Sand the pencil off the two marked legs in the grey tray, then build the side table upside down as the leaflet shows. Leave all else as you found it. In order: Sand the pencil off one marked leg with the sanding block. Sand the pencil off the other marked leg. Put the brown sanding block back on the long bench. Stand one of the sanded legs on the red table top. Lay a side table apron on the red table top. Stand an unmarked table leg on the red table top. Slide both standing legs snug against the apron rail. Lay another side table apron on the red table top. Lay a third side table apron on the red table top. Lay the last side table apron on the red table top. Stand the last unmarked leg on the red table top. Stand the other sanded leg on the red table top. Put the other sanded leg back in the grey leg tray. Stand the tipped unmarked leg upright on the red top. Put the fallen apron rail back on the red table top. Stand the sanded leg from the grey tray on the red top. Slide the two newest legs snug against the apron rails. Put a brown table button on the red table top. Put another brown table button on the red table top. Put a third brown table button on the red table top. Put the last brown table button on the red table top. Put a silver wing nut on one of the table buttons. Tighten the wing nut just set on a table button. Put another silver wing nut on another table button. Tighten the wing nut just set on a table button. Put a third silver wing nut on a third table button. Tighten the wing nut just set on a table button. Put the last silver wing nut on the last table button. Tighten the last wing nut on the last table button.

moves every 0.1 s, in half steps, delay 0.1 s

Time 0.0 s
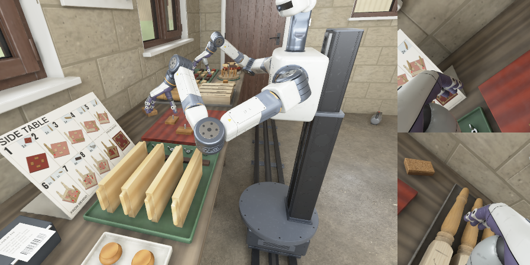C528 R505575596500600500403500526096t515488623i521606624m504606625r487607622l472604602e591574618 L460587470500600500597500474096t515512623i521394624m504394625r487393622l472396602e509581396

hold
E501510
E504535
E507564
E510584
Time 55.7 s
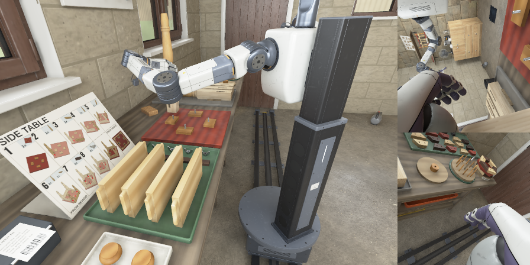C528 R640554626500600500463500593096t515488623i521606624m504606625r487607622l472604602e715543568 L460564536524553581403506525073t515497625i521409626m504409626r488409622l473409609e473554444

Re515458489
Re515460489
Re513464489 Le499502502
Re508466489
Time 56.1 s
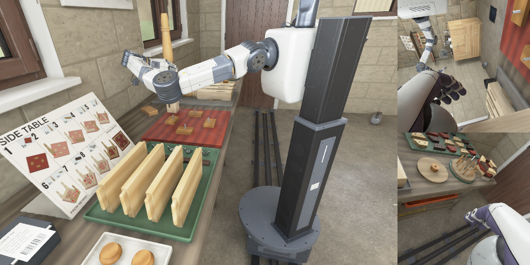C528 R641554626500600500463500593096t515488623i521606624m504606625r487607622l472604602e718535566 L460564536524553581403506525073t515497625i521409626m504409626r488409622l473409609e473554444

Re507466490
Re507468490
Re506474492
hold
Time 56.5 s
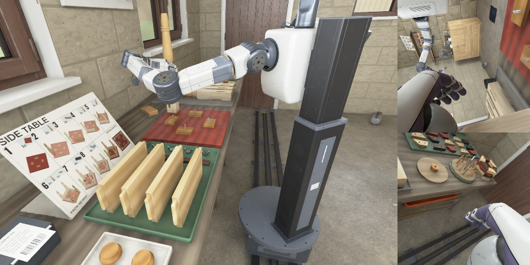C528 R641554626500600500463500593096t515488623i521606624m504606625r487607622l472604602e720528564 L460564536524553581403507525073t515497625i521409626m504409626r488409622l473409609e473554444

hold
hold
hold
B500500503
B499501510
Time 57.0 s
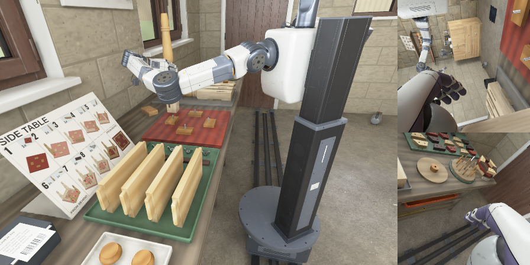C528 R641554626500600500463500593096t515488623i521606624m504606625r487607622l472604602e720526564 L460564536524553581403506525073t515497625i521409626m504409626r488409622l473409609e473554444

B497503518
B495504525
B494504532
B493506539
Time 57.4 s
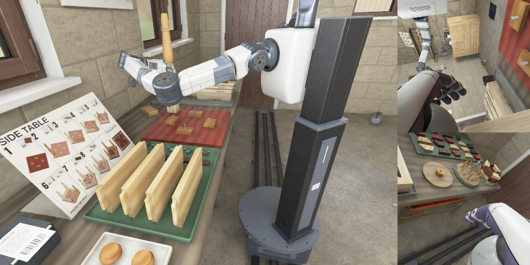C528 R633554626500600500459500591096t515488623i521606624m504606625r487607622l472604602e715526567 L457564528521553582402507520073t515497625i521409626m504409626r488409622l473409609e474554437

B491507546
B490508552
B490510558
B489512564
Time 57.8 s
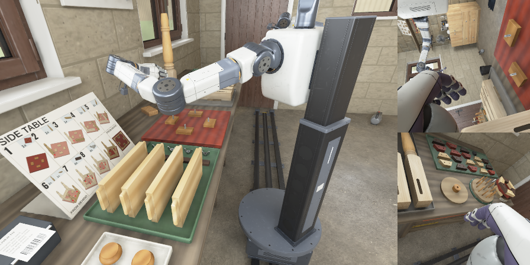C528 R611554623500600500447500585096t515488623i521606624m504606625r487607622l472604602e700526576 L450564503510553584400506507073t515497625i521409626m504409626r488409622l473409609e478554415

B488514569
B487516574
B488517576
B488519580
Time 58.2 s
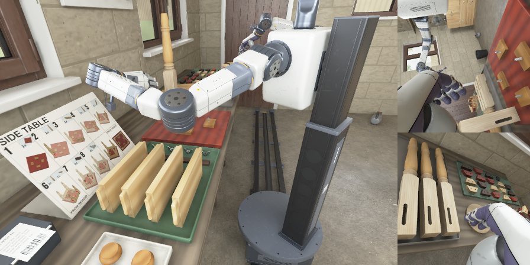C528 R577554613500600500431500573096t515488623i521606624m504606625r487607622l472604602e674526584 L443564463493553585401507487073t515497625i521409626m504409626r488409622l473409609e489554382

B488520583
B489522585
B492522585
B493523586
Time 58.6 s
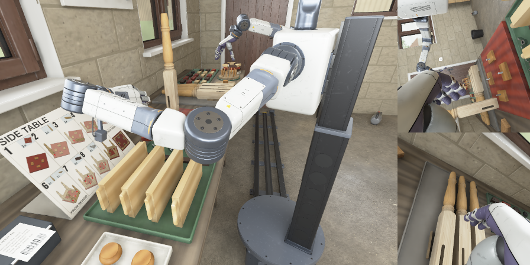C528 R538554591500600500416500554096t515488623i521606624m504606625r487607622l472604602e639526587 L444564413472553580407506464073t515497625i521409626m504409626r488409622l473409609e508554346

B493524586
B495524585
B497524584
B498522582
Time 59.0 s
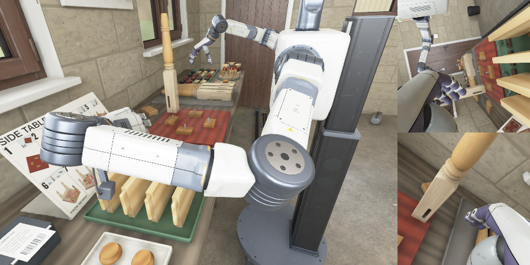C528 R501554560500600500405500531096t515488623i521606624m504606625r487607622l472604602e600526581 L455564364453553571419506442073t515497625i521409626m504409626r488409622l473409609e534554314

B500521579
B501520575
B502519570
B503516565
